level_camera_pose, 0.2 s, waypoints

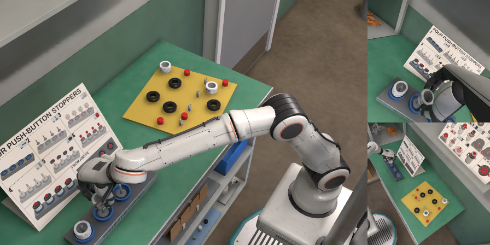R -259 1077 660, -2 100 1, -83 -2 56, 41, tips 21 34 177, 34 96 178, 9 97 178, -15 61 79, -31 60 72. Base. Camera 1201, 0 74 67, 100 0 0
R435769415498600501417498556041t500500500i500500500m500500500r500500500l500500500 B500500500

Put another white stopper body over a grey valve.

R435774415498600501417498556027t501513497i499494499m500495499r500501499l501500500
